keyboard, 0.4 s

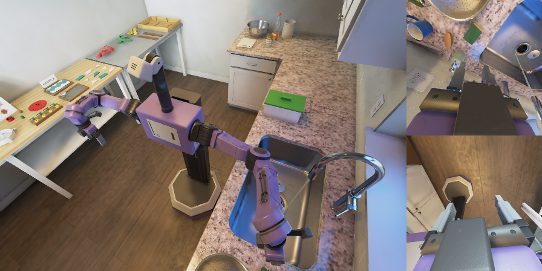R -662 785 664, 0 100 0, -89 0 46, 94. L 179 723 98, 21 96 -17, 17 14 98, 40. Base. Camera 1945, -6 76 64, 100 7 0

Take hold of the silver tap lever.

L> d106 f23 w21 i4 q11 l7
